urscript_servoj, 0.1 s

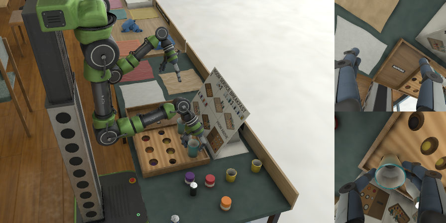R joints -9 -10 111 -30 -75 -129, 447 -219 75, 0 0 -100, -75 66 0, 54, tips 0 -37 145, 12 34 146, -12 35 146. L joints 16 -1 123 40 -106 121, 447 252 192, 0 0 -100, 50 -87 0, 126, tips 0 75 145, 12 -74 147, -12 -74 147. Torso joints 701. Base. Camera 101 -1199 1135, 17 76 -63, 97 -22 -1
servoj([-0.1506, -0.1718, 1.9442, -0.5316, -1.3140, -2.2513]) # right
rq_move(146) # right
set_thumb([0.000, -0.037, 0.145]) # right
set_index([0.012, 0.034, 0.146]) # right
set_middle([-0.012, 0.035, 0.146]) # right
servoj([0.2731, -0.0140, 2.1420, 0.7042, -1.8457, 2.1172]) # left
rq_move(0) # left
set_thumb([0.000, 0.075, 0.145]) # left
set_index([0.012, -0.074, 0.147]) # left
set_middle([-0.012, -0.074, 0.147]) # left
set_torso([0.701])
set_base([0.000, 0.000, 0.0000])

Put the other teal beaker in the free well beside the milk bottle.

rq_move(115) # right
set_thumb([0.000, -0.046, 0.145]) # right
set_index([0.012, 0.044, 0.146]) # right
set_middle([-0.012, 0.044, 0.146]) # right
